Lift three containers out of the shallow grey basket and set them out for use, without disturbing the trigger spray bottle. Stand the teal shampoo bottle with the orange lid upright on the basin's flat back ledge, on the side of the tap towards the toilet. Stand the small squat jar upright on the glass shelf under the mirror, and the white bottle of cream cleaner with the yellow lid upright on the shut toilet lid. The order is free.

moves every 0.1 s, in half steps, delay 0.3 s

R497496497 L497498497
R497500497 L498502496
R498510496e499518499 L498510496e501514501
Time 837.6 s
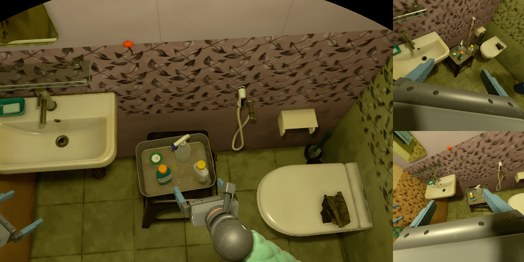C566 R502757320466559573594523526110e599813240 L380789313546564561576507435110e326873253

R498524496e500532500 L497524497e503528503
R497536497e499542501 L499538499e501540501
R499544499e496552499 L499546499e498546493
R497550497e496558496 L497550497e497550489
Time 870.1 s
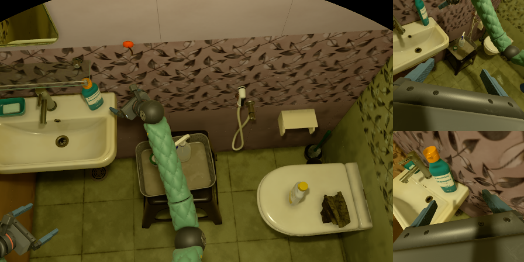C566 R429861437437557553565500576107e499886301 L380827313547564561576507435110e326910254

R525596455e517550444
R525596455501502499500e516548441
R527598454501506499500e515548437
R527596454500508500500e513546436
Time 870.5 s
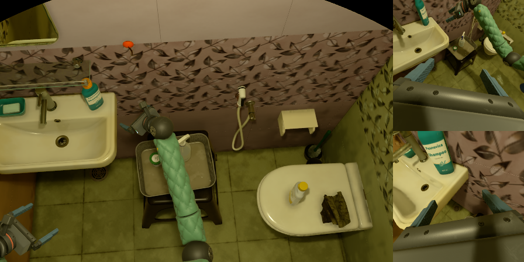C566 R435880429436557552563500578107e505897289 L380827313547564561576507435110e326910254

R527594454500508500500e511542436
R528598452500508500500e509542435
R528596455500510500500e505540436
R530598457500512500500e502538436
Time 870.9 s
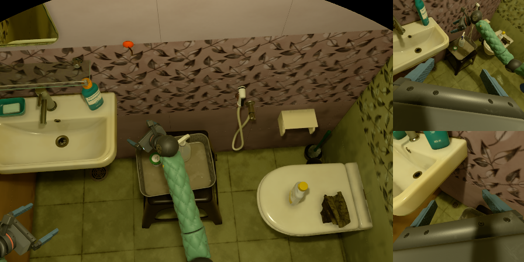C566 R440898421438557554565500576107e509908275 L380827313546564561576507435110e326910254

R530596462500514500500e497534439
R531600466500516500500e491532442
R530600474500520500500e484528447
R532604478500522500500e479526450
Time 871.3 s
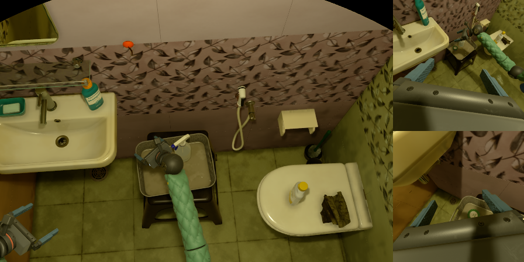C566 R447921411442557558571500571107e512917260 L380827313546564561576507435110e326910254

R532598483500522500500e470524459
R531590490500522500500
R524572498500522500500
R520558499500518497500
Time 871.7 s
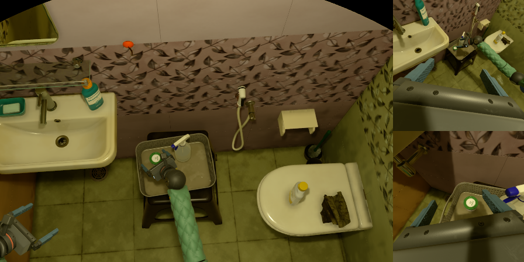C566 R453940406449557564578500562107e510923247 L380827313546564561576507435110e326910254

R513536501501512499500
R510524501500510500500
R504510501
hold
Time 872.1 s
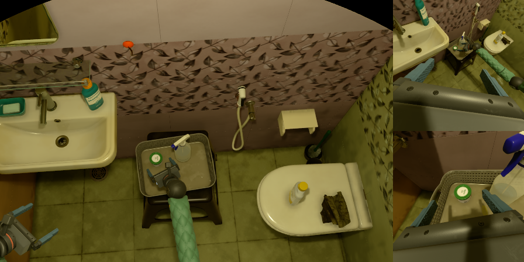C566 R459959404460557572587500548107e504927241 L380827313546564561576507435110e326910254

hold
hold
hold
hold
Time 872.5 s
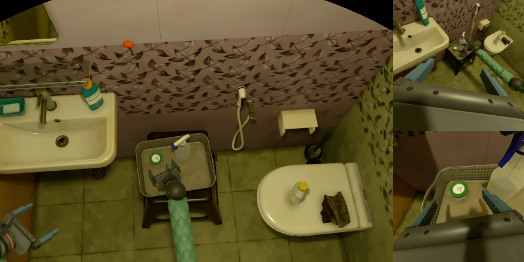C566 R460963405463557573589500545107e502928240 L380827313546564561576507435110e326910254

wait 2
R493506510
R488520522
R480534533
R476546540
R475546545
R477542545
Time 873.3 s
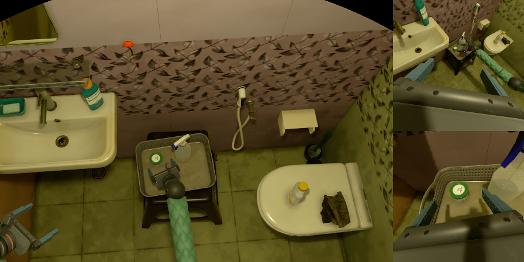C566 R459965407463557573589500545107e501927242 L380827313546564561576507435110e326910254

R480532539
R480526533500500500474
R487518523
R491510516
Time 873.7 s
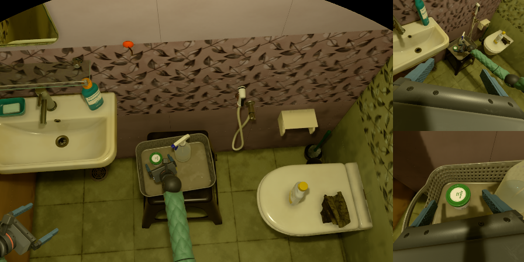C566 R455975416463557573589500545107e496924253 L380827313546564561576507435110e326910254

R497502506
hold
hold
R499496499500500500482
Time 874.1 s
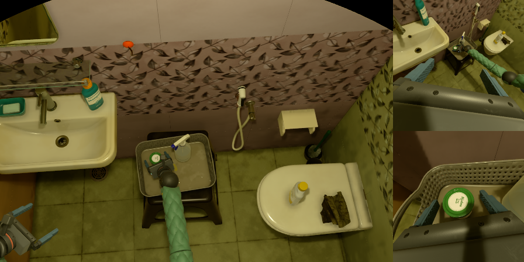C566 R451980422463557573589500545086e493920260 L380827313546564561576507435110e326910254

hold
hold
hold
R500496497500500500495
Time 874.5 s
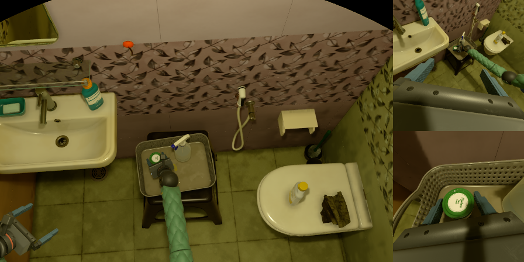C566 R451980423463557573589500545067e493920261 L380827313546564561576507435110e326910254

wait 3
R493482499
R484464496
R471442492e474504495
R463426490
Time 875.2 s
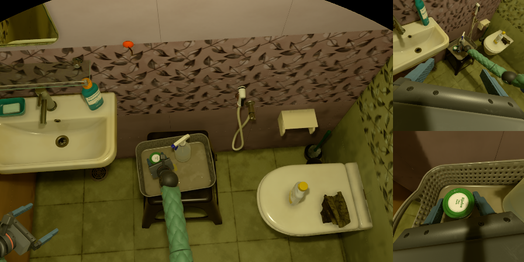C566 R451980423463557573589500545067e493920261 L380827313546564561576507435110e326910254

R459418491
R463420493
R469434493
R476444494
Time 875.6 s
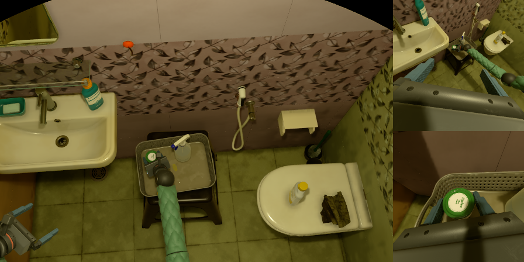C566 R447973422463557573589501545067e489922258 L380827313546564561576507435110e326910254

R483460495
R489474498
R494486497
hold
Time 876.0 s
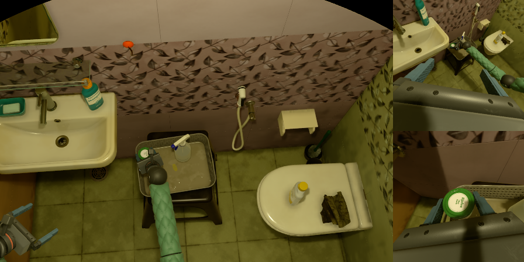C566 R439957420463557573589500545067e485923256 L380827313547564561576507435110e326910254

hold
hold
R501476496501494499500
R503452491501486499500
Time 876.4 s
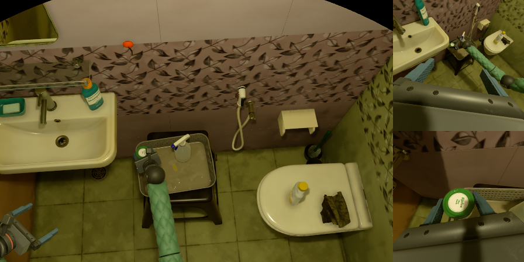C566 R438954420463557573589500545067e485923256 L380827313547564561576507435110e326910254

R505422489500476500500e546486524
R504402484499470501500
R504386484500466500500
R502380483500466500500
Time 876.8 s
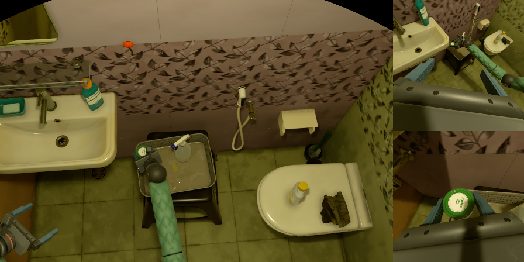C566 R438948419459557571586499550067e488923256 L380827313547564561576507435110e326910254

R498374484501464501500e548462551
R494376483501466501500e536460553
R487376488500468500500e525456559
R484374491500470500500e519454564
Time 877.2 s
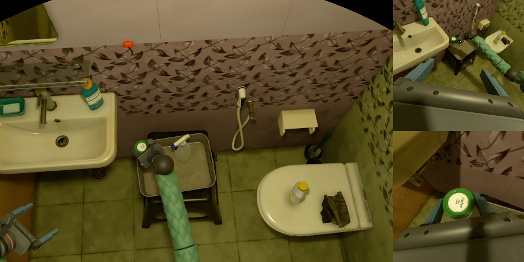C566 R439928416446558561575500567067e501918262 L380827313547564561576507435110e326910254

R476376494499474501500e506452566
R469380498499480501500e494452565
R455382504500486500500e478452567
R444390510500492500500e467454565
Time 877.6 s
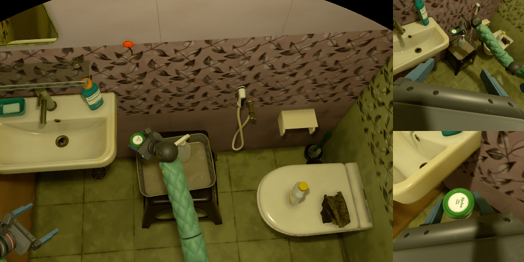C566 R437904414433557548558500582067e508910272 L380827313546564561576507435110e326910254

R431402518500500500500e451458561
R423412524500508500500e442462556
R419412523501512501500e435462552
R424410520503514500500e438460549
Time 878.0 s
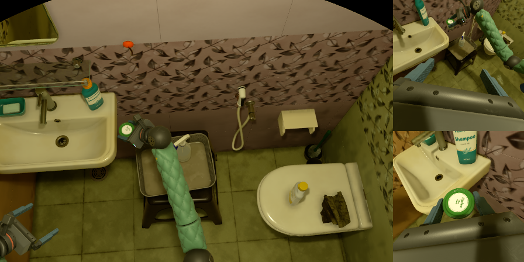C566 R427878415428557540549500587067e505901285 L380827313546564561576507435110e326910254

R424406514501516499500e436458547
R427406511500516500500e436456547
R430400508500516500500e438452546
R434400506501516501500e438448543
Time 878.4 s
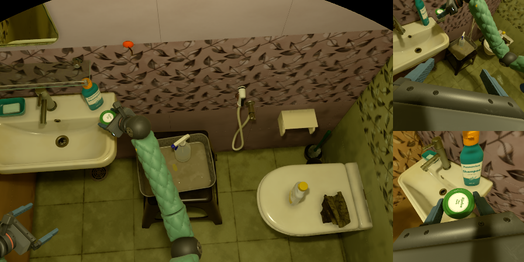C566 R410860420432557546556500583067e494894295 L380827313546564561576507435110e326910254

R436396504501516501500e439446542
R438396499500516500500e439442542
R442396498500514500500e439438542
R441394499500516500500e445432541
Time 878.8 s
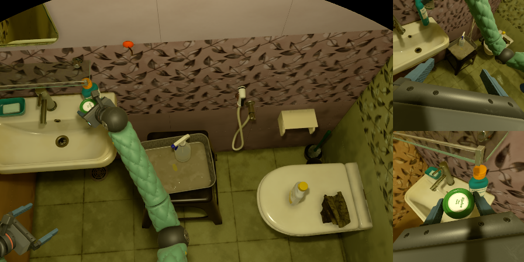C566 R396841423438557553565500576067e482885304 L380827313547564561576507435110e326910254

R442400506500516500500e470418546
R444406516500514500500e493400554
R451430544501510501500e495398550
R457456572501506501500
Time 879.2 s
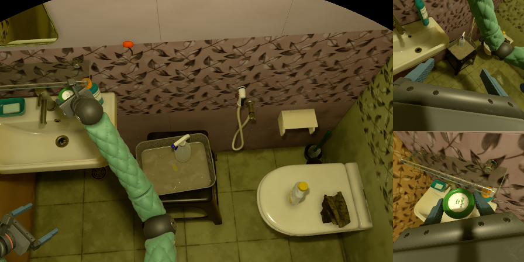C566 R383820423444558560573500568067e470872312 L380827313547564561576507435110e326910254

R465482587
R468494587
R474512580
R481526567
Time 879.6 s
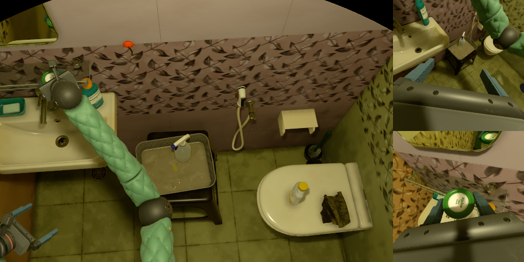C566 R372808434448558563578500563067e467853322 L380827313546564561576507435110e326910254

R491542541e467488500
R499546516
R503544503
R504528498
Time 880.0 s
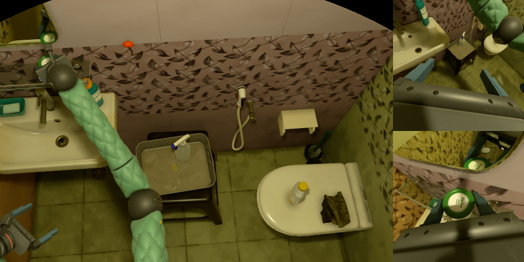C566 R366811450448558563578500563067e459841325 L380827313547564561576507435110e326910254

R503520497
R501516496
hold
R503502497
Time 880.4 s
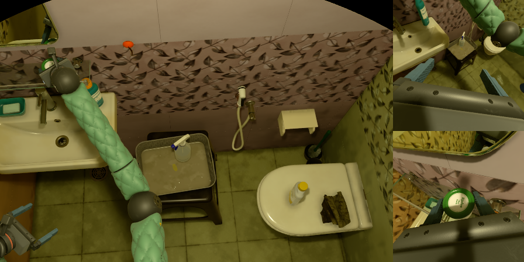C566 R366819452448557564578500563067e459844324 L380827313547564561576507435110e326910254

hold
hold
R503502500500500500528
R503500500
hold
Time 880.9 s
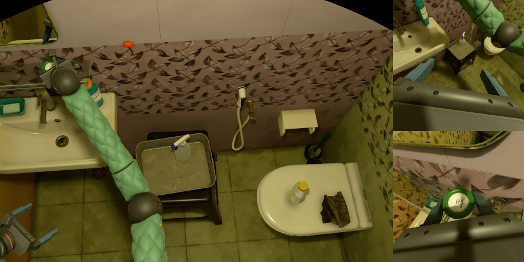C566 R366821451448557564578500563067e459846323 L380827313547564561576507435110e326910254

hold
hold
hold
hold
hold
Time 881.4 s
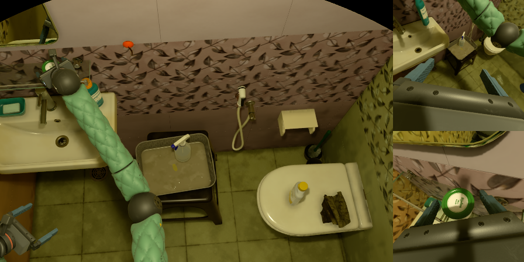C566 R366821452448557564578500563095e459846323 L380827313547564561576507435110e326910254

R503496497
hold
R508490491
R515480481
R529466466
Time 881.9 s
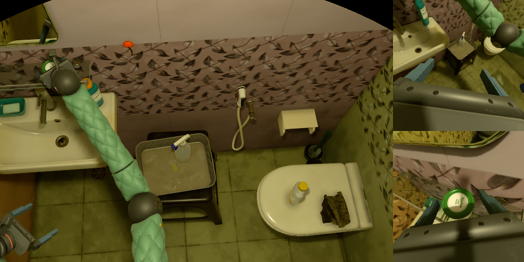C566 R366821451448557564578500563095e459846323 L380827313547564561576507435110e326910254

R545454455
R565450451e540516499
R579456453e545518498
R591462459e554518498
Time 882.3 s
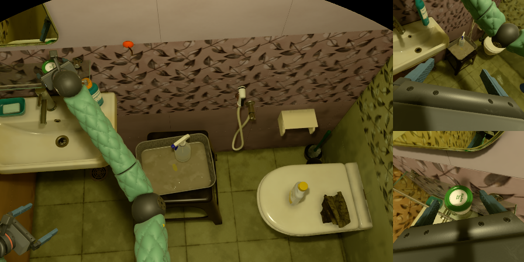C566 R370817447448557564578500563095e462847323 L380827313547564561576506435110e326910254

R589468466e555514497
R578472472e545508498
R566476477
R550482481
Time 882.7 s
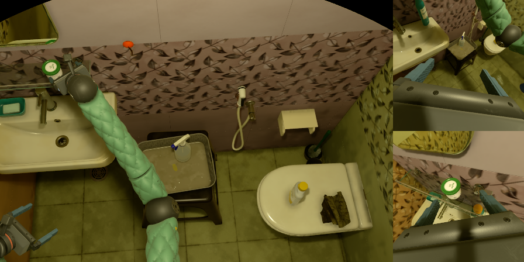C566 R383809439448557564578500563095e473852322 L380827313547564561576507435110e326910254

R534488488
R518492492
R507496496
hold
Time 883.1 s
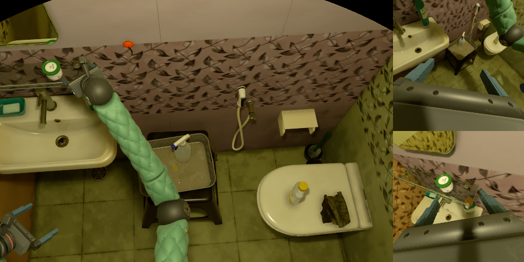C566 R398805434448557564578500563095e483854322 L380827313547564561576507435110e326910254

hold
hold
hold
R501496496
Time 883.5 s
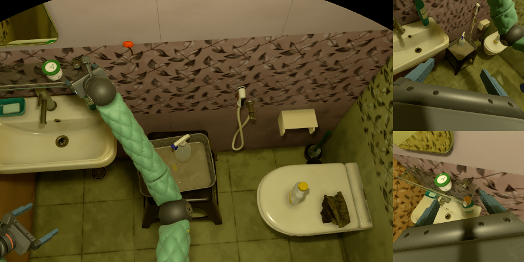C566 R400804434448557564578500563095e485855321 L380827313547564561576507435110e326910254

hold
hold
R500496497
hold
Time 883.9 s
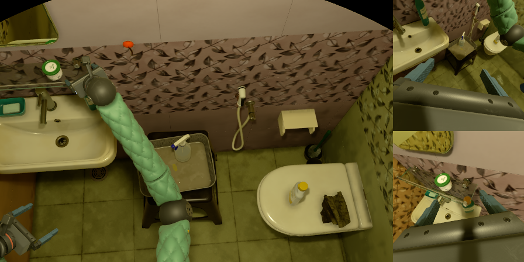C566 R400804433448557564578500563095e485855321 L380827313547564561576507435110e326910254

hold
hold
hold
hold
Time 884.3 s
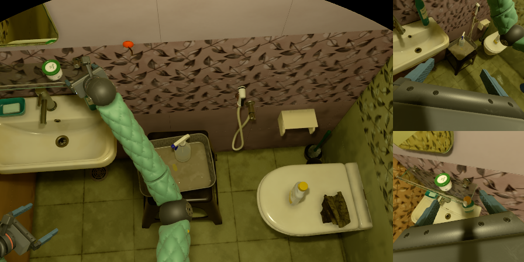C566 R400804433448557564578500563095e485855321 L380827313547564561576507435110e326910254

done
